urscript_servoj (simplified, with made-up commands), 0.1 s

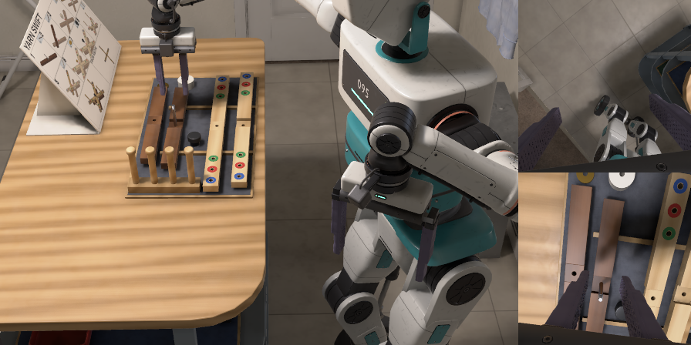R joints 109 80 -107 93 -87 92 -55, 415 -499 113, 0 0 -100, -93 38 0, 45. L joints 169 73 -132 110 -60 115 -102, 310 391 321, 0 0 -100, 67 -74 0, 128. Torso joints 379. Base. Camera 789 1193 1287, -25 -72 -65, -94 35 -3
right: servoj([1.9004, 1.4018, -1.8606, 1.6242, -1.5120, 1.6073, -0.9664])
right: rq_move(165)
left: servoj([2.9451, 1.2796, -2.3103, 1.9273, -1.0392, 2.0123, -1.7740])
left: rq_move(0)
set_torso([0.379])
set_base([0.000, 0.000, 0.0000])

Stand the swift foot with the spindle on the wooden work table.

right: servoj([1.8956, 1.4027, -1.8623, 1.6251, -1.5133, 1.6006, -0.9669])
set_base([0.000, 0.000, -0.0001])
